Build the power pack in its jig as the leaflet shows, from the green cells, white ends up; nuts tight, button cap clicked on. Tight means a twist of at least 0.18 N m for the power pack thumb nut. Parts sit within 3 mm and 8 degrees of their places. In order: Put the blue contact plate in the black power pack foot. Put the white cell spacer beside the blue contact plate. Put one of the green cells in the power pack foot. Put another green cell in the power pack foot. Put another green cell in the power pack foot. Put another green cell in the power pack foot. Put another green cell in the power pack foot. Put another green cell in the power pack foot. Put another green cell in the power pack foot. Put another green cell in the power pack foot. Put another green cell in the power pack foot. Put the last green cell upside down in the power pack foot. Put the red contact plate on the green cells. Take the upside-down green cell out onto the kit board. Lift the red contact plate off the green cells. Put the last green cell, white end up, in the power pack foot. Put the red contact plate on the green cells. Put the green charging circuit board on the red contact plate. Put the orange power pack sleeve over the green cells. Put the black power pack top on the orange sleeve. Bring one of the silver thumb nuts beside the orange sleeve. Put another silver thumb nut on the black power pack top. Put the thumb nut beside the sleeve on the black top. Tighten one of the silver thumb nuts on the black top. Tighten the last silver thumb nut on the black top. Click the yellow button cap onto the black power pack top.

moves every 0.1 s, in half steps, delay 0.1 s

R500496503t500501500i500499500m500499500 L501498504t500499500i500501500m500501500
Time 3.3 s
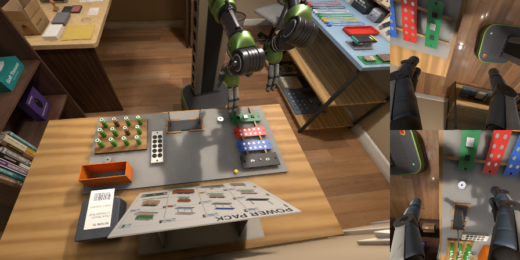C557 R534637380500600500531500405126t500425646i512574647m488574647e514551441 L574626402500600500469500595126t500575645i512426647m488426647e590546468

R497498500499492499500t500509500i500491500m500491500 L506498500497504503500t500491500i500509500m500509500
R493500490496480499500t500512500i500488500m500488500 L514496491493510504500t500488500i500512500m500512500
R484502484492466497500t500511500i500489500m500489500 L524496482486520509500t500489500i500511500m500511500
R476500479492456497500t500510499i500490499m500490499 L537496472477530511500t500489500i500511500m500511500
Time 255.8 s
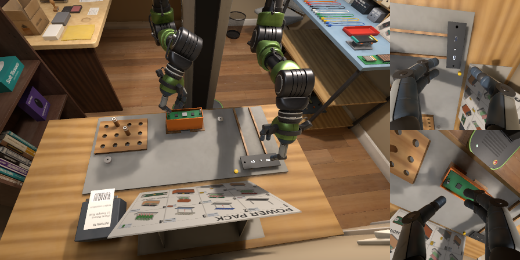C557 R482633361500600500569500572033t500474645i512524647m488525647e466608450 L567635320500600500513500401059t500539645i512462647m488462647e571598422

L504516504
L509540506
L510576507
L506600506
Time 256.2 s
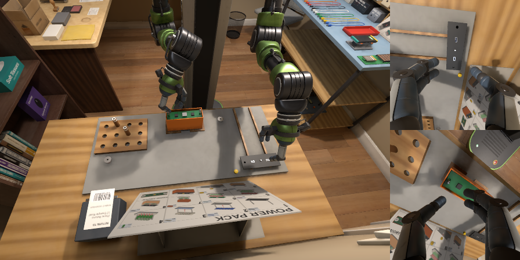C557 R481633361500600500569500572033t500474645i512524647m488525647e466608450 L568639321500600500513500401059t500539645i512462647m488462647e571598423

L503600503
L500582503
L500552503
L500526503
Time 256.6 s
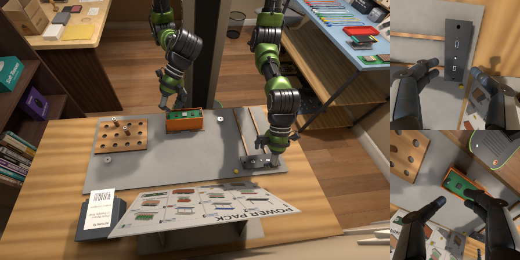C557 R482633361500600500569500572033t500474645i512524647m488525647e466608450 L568654321500600500513500401059t500539645i512462647m488462647e572599425

L500510503
hold
hold
hold
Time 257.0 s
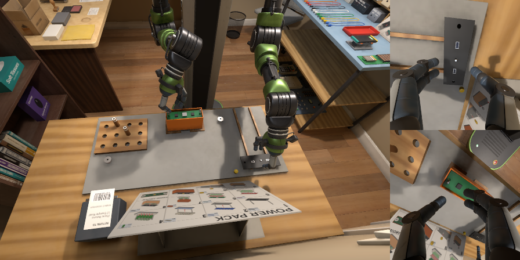C557 R482633361500600500569500572033t500474645i512524647m488525647e466608450 L568656321500600500513500401059t500539645i512462647m488462647e572599425

R479498499 L500514500
R455498497 L500528500
R418498492 L499540499
R388500488 L499540501
R368498485 L499534501
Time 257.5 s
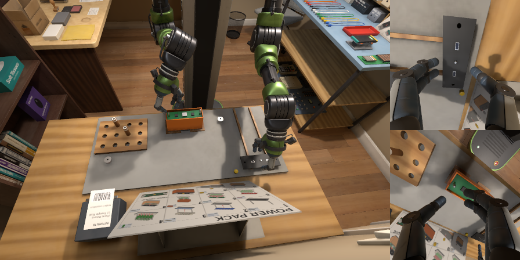C557 R477633361500600500569500572033t500474645i512524647m488525647e466608450 L568659321500600500513500401059t500539645i512462647m488462647e572599425

R359498484 L499526501t500496500i500504500m500504500
R357498485 Lt500495500i500505500m500505500
R356498484 Lt500495500i500505500m500505500
R356498484 Lt500498500i500501500m500501500
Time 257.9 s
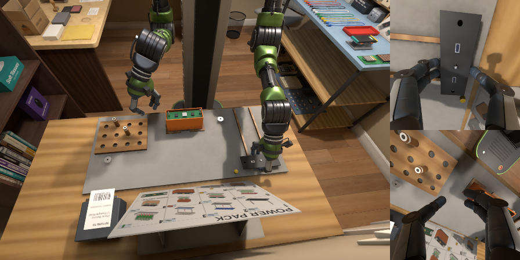C557 R454633357501600500569499572033t500474645i512524647m488525647e465608450 L568665321500600500513500401054t500536645i512464647m488465647e572598424

R356498484 L500500503t500494499i500504499m500504499
R357498485 L500500503501500501500t500489498i500508499m500508499
R361498486 L500498503t500487497i500510498m500510498
R383498488 L501480501t500486497i500511498m500511498
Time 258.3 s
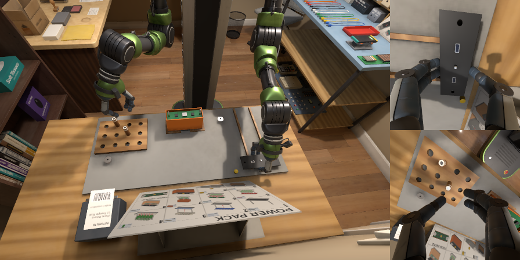C557 R430633354501600500569499572033t500474645i512524647m488525647e463608445 L568665321500600500513500401051t500534645i512466647m488466646e572598424

R409498492 L501456501
R448498496 L500420503m500512498
R475496500 L496392507
L479378516
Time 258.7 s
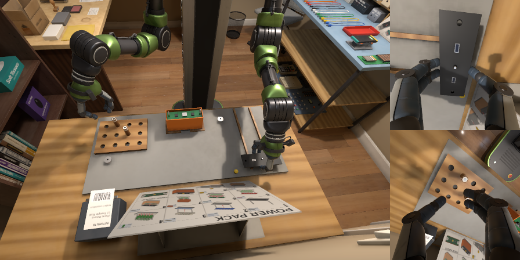C557 R414633352501600500569499572033t500474645i512524647m488525647e459607439 L568662321500600501513501401050t500533645i512466647m488466646e572599424

L458382528
L429408543
L405436555
L390466565
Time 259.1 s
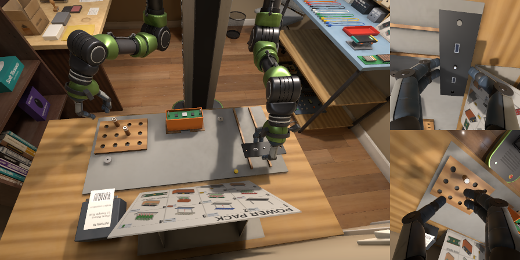C557 R412633352500600500569500572033t500474645i512524647m488525647e458607438 L562641324499600500512500401050t500534645i512466647m488466646e570600427

L383482570500500500500
L380494573
L379496571
L379498571
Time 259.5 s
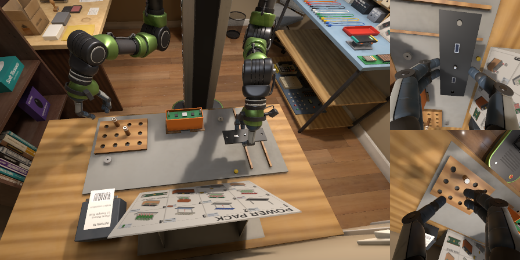C557 R412633352500600500569500572033t500474645i512524647m488525647e458607438 L543637334500600500513500401050t500534645i512466647m488466646e565602433

L380498570
L381498571
L381500571
L381498571
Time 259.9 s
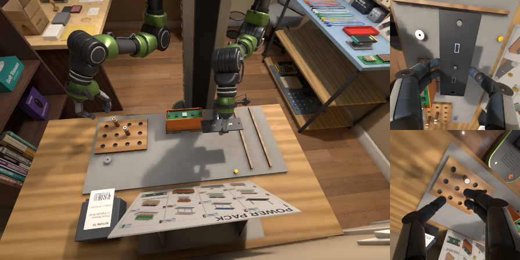C557 R412633352500600500569500572033t500474645i512524647m488525647e458607438 L523637346500600500513500401050t500534645i512466647m488466646e560603438

L381498571
L380498570
L386498567
L405502555
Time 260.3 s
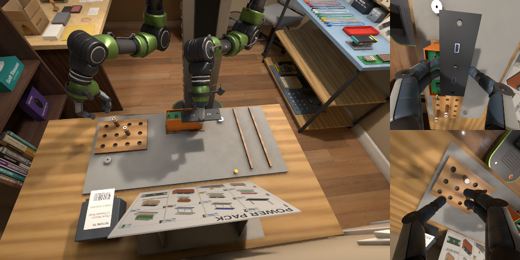C557 R412633352500600500569500572033t500474645i512524647m488525647e458607438 L506637355500600500513500401050t500534645i512466647m488466646e554602440

L432506543
L462508527
L483506514
hold
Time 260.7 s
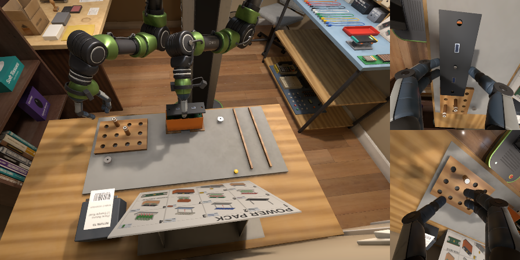C557 R412633352500600500569500572033t500474645i512524647m488525647e458607438 L491638364500600500513500401050t500534645i512466647m488466646e548601441

L501500501
L501500501
hold
hold
hold
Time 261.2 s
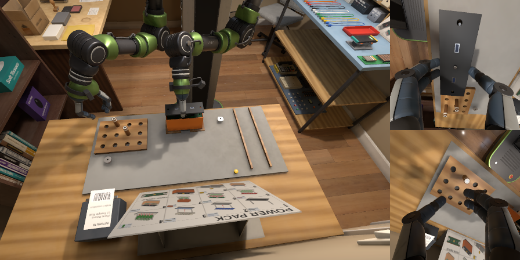C557 R412633352500600500569500572033t500474645i512524647m488525647e458607438 L489639365500600500512500401050t500534645i512466647m488466646e548601441

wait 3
R503498503
hold
hold
L501502501
L500504500
L500506500
L500506500
L501506501
